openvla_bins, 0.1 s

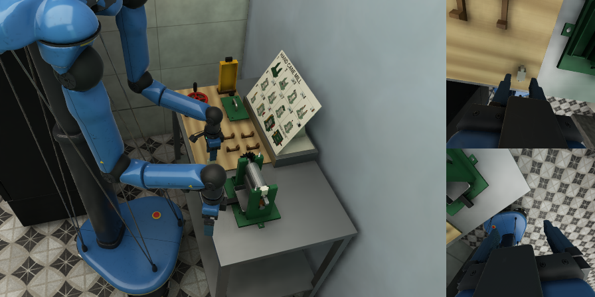R -40 231 1189, -6 68 73, -12 73 -68, 94. L -51 24 1575, -6 68 73, 28 72 -64, 40. Base. Camera 1253, 6 -68 -73

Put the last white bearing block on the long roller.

128 128 128 128 128 128 255 128 133 133 127 128 128 109 128 128 128
